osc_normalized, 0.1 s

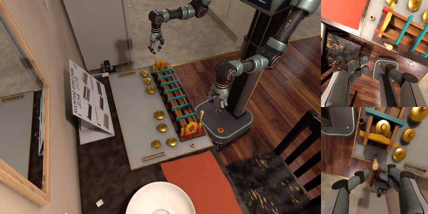R 486 -355 913, 0 -1 -100, 100 8 0, 21, tips 0 -20 146, 12 18 147, -12 19 146. L 523 260 967, -1 1 -100, 8 -100 -1, 24, tips 0 21 145, 12 -20 147, -12 -20 146. Base. Camera 1127 685 1800, -34 -53 -77, -84 54 0

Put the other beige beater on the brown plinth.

[0.001, -0.003, -0.016, 0.005, -0.003, 0.000, 0.66, 0.000, 0.000, 0.000, 0.000, 0.000, 0.000, 0.000, 0.000, 0.000, 0.000, 0.000, 0.000, 0.000, 0.000, 0.000, 0.62, 0.000, 0.000, 0.000, 0.000, 0.000, 0.000, 0.000, 0.000, 0.000, 0.000, 0.000, 0.000]
